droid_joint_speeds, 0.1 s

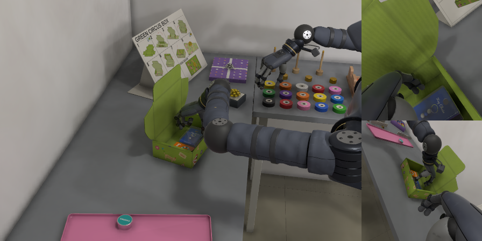R joints 40 86 -33 119 110 -55 -31, 450 -300 168, 13 10 -99, 56 82 16, 62, tips 15 8 124, 24 85 126, 7 86 126, -10 40 67, -21 39 60. L joints 82 7 -91 74 47 -75 77, 639 -45 52, 0 0 -100, -100 -6 0, 70, tips 15 -4 125, 24 -89 125, 6 -89 125, -10 -41 65, -22 -39 58. Torso joints 577. Base. Camera -9 1173 962, 42 -73 -54, -87 -50 1

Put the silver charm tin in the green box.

[0.04, -0.04, 0.02, -0.01, -0.02, -0.06, 0.04, 0.35, 0.000, 0.000, 0.000, 0.000, 0.000, 0.000, 0.000, 0.000, 0.000, 0.000, 0.000, 0.000, 0.000, 0.000, 0.000, 0.29, 0.23, 0.16, 0.27, 0.27, -0.21, -0.18, 0.27, 0.000, 0.000, 0.000, 0.000, 0.000, 0.000, 0.000, 0.000, 0.000, 0.000, 0.000, 0.000, 0.006, 0.001, 0.015, -0.012, 0.000, 0.000, 0.00]
